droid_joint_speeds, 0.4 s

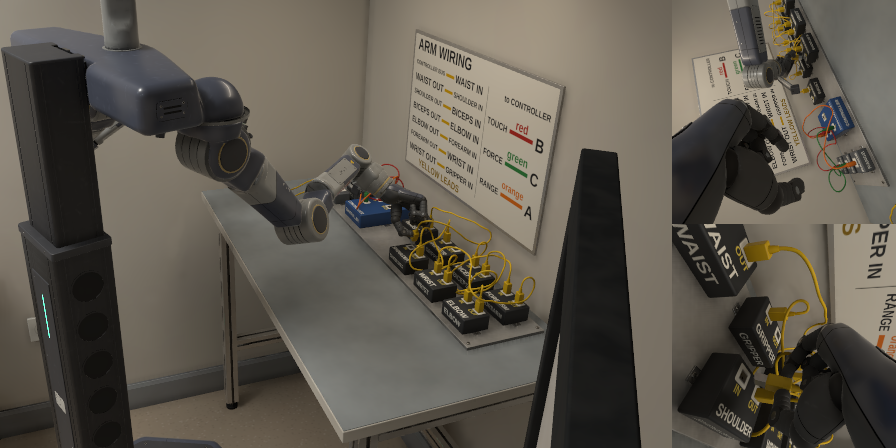R joints -6 49 -26 46 -36 -88 33, 634 -226 881, -20 -63 -75, 93 -37 6, 2, tips 17 33 107, 19 57 109, 7 45 63, -10 43 56, -22 42 51. L joints 95 48 -77 122 85 -61 -97, 457 242 1053, 85 1 -53, -1 100 0, 20, tips 15 -23 124, 15 -71 126, 6 -44 74, -10 -41 66, -21 -39 60. Torso joints 601. Base. Camera -548 -1207 1637, 61 66 -43, 74 -67 3

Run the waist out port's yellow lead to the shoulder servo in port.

[-0.01, 0.01, 0.00, -0.02, 0.00, 0.00, 0.00, 1.00, 0.000, 0.000, 0.000, 0.000, 0.000, 0.000, 0.000, 0.000, 0.000, 0.000, 0.000, 0.000, 0.000, 0.000, 0.000, 0.00, 0.00, 0.00, 0.00, 0.00, 0.00, 0.00, 0.79, 0.000, 0.000, 0.000, 0.000, 0.000, 0.000, 0.000, 0.000, 0.000, 0.000, 0.000, 0.000, 0.000, 0.000, 0.000, 0.000, 0.000, 0.000, 0.000]
